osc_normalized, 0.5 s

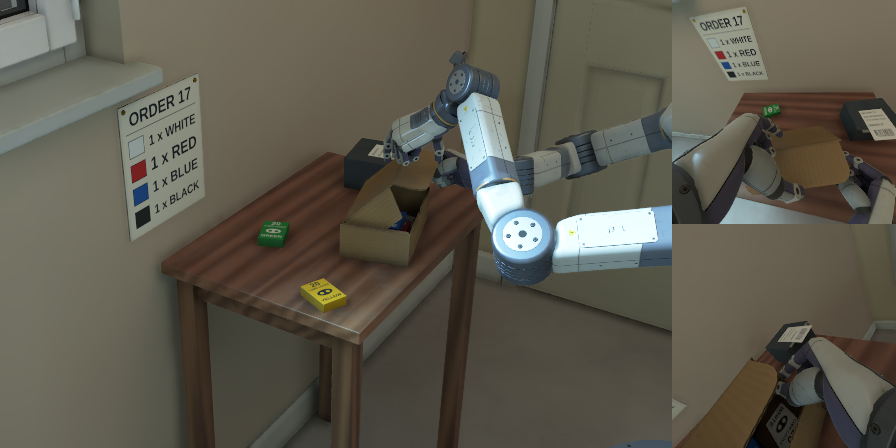R 635 -174 102, 92 19 -34, 20 -98 -1, 0, tips 16 39 124, 17 52 125, 6 45 63, -10 43 56, -22 42 51. L 626 -67 190, 0 -43 -90, -98 -18 8, 56, tips 15 2 124, 15 -95 125, 7 -43 74, -10 -40 66, -21 -39 59. Base. Camera 415 1551 927, 19 -86 -48, -97 -23 2

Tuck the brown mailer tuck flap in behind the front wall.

[-0.003, 0.000, -0.012, 0.000, 0.000, 0.000, 1.00, 0.000, 0.000, 0.000, 0.000, 0.000, 0.000, 0.000, 0.000, 0.000, 0.000, 0.000, 0.000, 0.000, 0.000, 0.000, 0.093, -0.125, -0.181, 0.083, 0.025, -0.175, -0.18, 0.000, 0.000, 0.000, 0.000, 0.000, 0.000, 0.000, 0.000, 0.000, 0.000, 0.000, 0.000, 0.000, 0.000, 0.000, 0.000, 0.000, 0.000]
